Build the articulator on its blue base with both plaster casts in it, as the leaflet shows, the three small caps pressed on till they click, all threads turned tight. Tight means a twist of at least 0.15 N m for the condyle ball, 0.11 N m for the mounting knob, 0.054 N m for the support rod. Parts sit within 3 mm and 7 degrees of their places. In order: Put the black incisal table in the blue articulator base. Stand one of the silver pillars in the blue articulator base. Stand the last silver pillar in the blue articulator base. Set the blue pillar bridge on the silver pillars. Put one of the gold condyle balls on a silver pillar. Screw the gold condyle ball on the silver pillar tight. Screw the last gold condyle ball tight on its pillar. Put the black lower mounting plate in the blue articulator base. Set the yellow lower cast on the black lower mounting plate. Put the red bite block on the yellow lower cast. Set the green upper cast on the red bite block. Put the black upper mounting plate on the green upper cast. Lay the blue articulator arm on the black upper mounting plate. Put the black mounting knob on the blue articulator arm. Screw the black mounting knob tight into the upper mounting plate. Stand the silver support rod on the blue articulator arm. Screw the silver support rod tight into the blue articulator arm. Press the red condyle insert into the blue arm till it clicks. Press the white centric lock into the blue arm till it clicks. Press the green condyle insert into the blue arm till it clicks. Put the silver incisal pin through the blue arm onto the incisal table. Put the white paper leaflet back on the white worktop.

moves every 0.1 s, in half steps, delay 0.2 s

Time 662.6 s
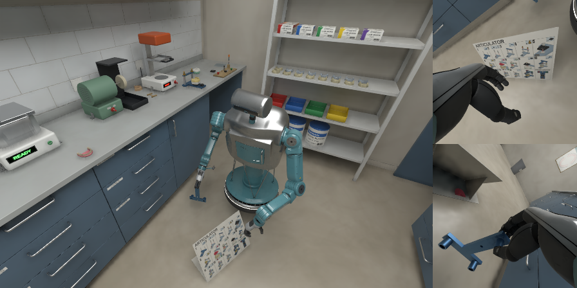C536 R466814552472596494472486405024t515526624i524565625m506565625e510718618 L557799434538592494591461486061t515491624i524416626m506416626e618738469

B495529422
B495530422
Ri498484494m500485493 B495530423
B495529425
B495527427
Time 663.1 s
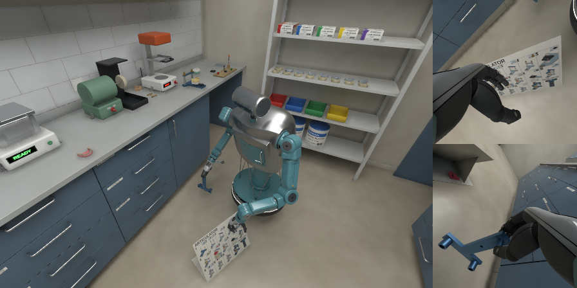C536 R481814580471596503444486419024t515526624i524565625m506565625e545718629 L532799440535592482583461459061t515491624i524416626m506416626e602738456

B495526431
B495524437
B496522443
B497519449
B497516456
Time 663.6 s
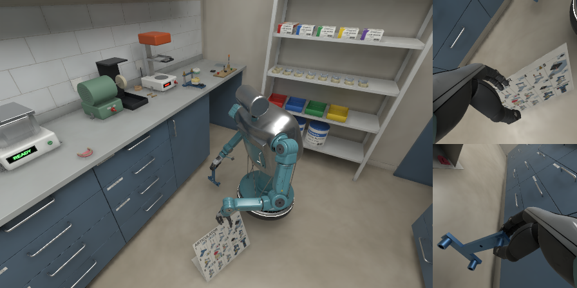C536 R500814600473596511425486436024t515525624i524564625m507565625e575718631 L514799452529592474569461439061t515491624i524416626m506416626e585738448

B497513465
B497510473
Rt504530489 B498507482
B499504491
hold
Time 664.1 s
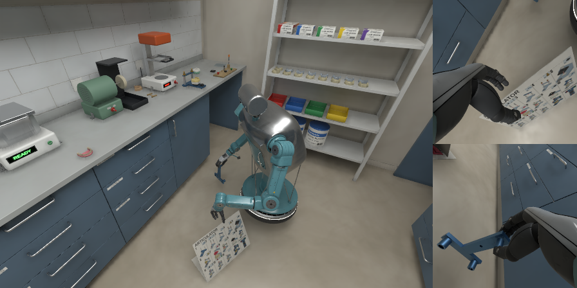C536 R511814608475596514417486446024t515525624i524564625m507565625e589718629 L506799459525592471561461431061t515491624i524416626m506416626e576738447

hold
hold
hold
L498520504t500496501i500503500m500504500
L494540509t500495501i500504500m500505500
L489552512500502500500t500496500i500504500
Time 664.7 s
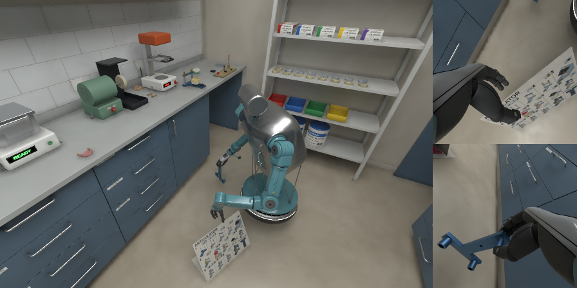C536 R512814608475596514417486446024t515526624i524564625m507565625e590718629 L506799459525592471561461431060t515491624i524416626m506416626e576738447

L488556510t500496499i500501499m500502499
L489558509t500488498i499506499m500506498
L494558509500502500500t499500500i500501500m501500500
L496558505
L497558502501502502500m500497501
